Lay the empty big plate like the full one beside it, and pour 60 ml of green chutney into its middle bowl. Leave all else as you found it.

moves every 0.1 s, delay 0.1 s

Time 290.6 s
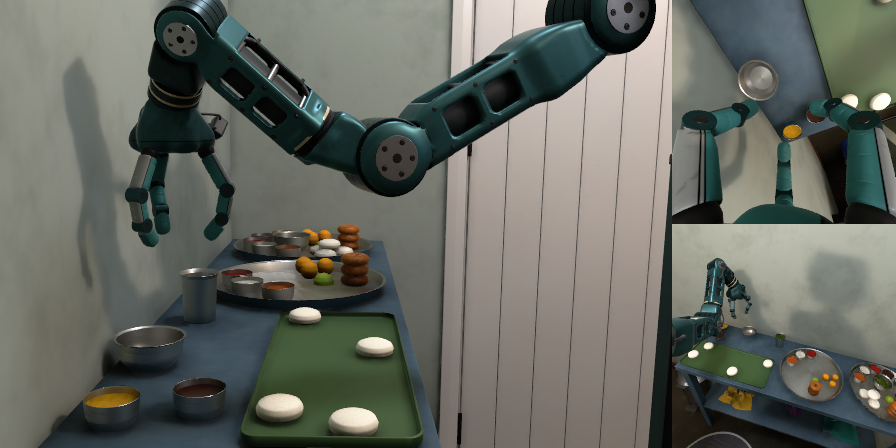C509 R450532453501600501555500416068t500457652i537521652m463521653e514509457

R486500446499497501500
R485500447500497500500
R486501453500498500500
R488504462
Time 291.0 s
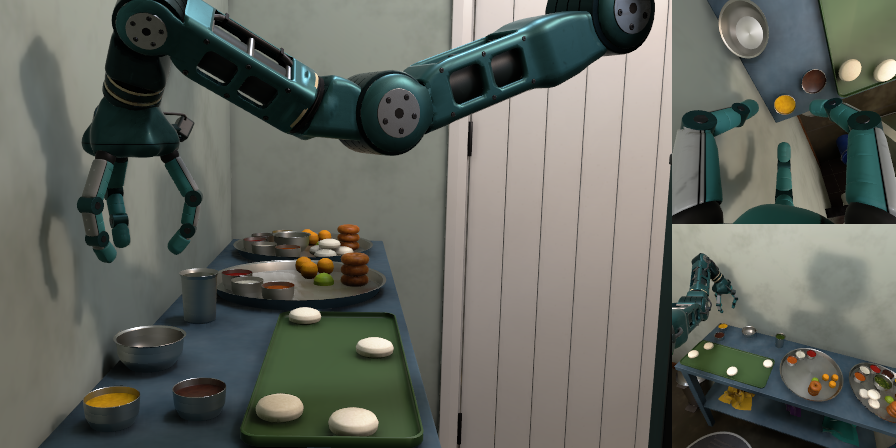C509 R444532431501600501558500419068t500457652i537521652m463521653e511497445

R492508477499499501500
R497511491
R499509499
R500504500
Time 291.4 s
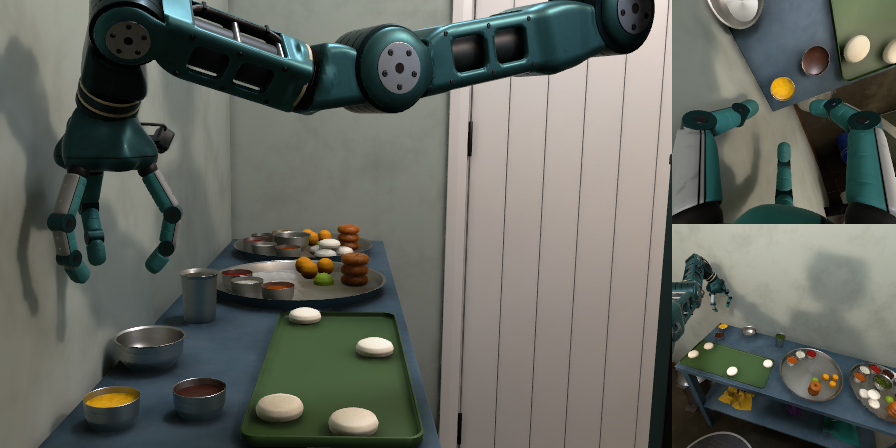C509 R442535422500600500559500419068t500457652i537521652m463521653e510485439

hold
hold
R500502501
R500507501e500507500
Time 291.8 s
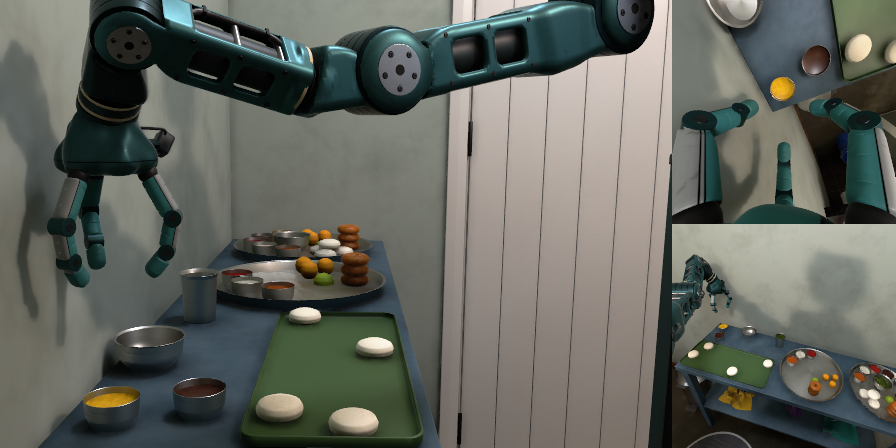C509 R442536422500600500559500419068t500457652i537521652m463521653e510486439

R500515501e500514500
R500522500e500519500
R500524500e500520500
R500520500e500518500
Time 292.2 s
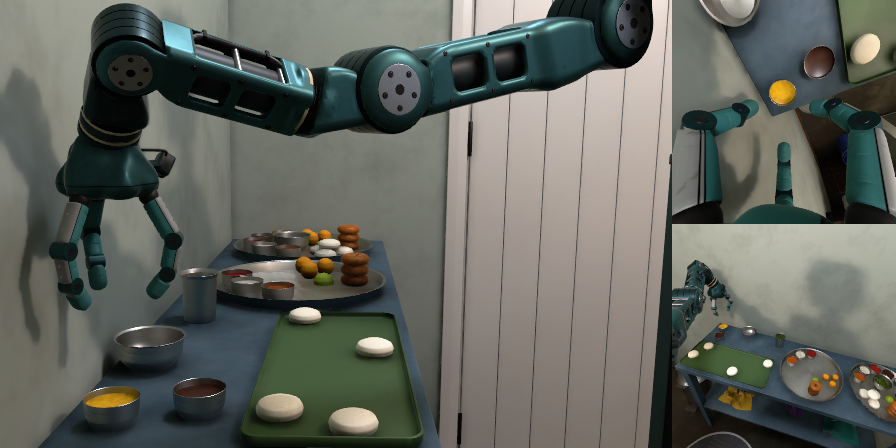C509 R442543422500600500559500419068t500457652i537521652m463521653e510491439

R500516500e500516500
R500515500e499516500
R500517500e500518500
R500518500e500518500
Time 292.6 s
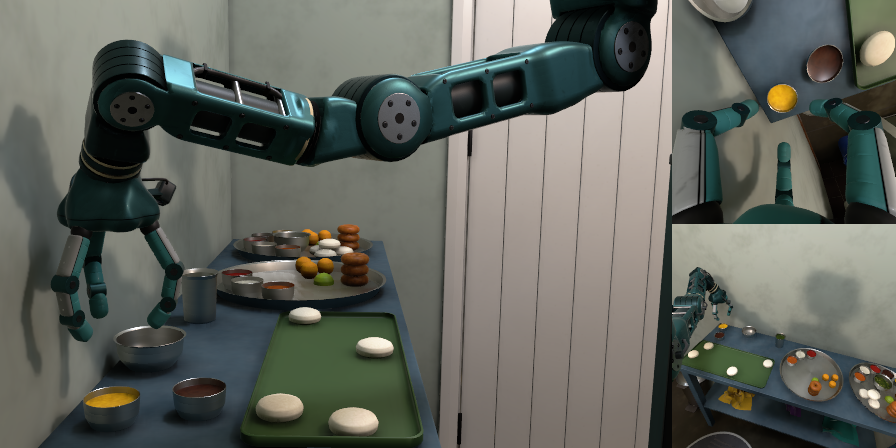C509 R442550422500600500559500419068t500457652i537521652m463521653e510498439

R500517500e500517500
R500516500e500516500
R500516500e500517500
R500517500e500518500
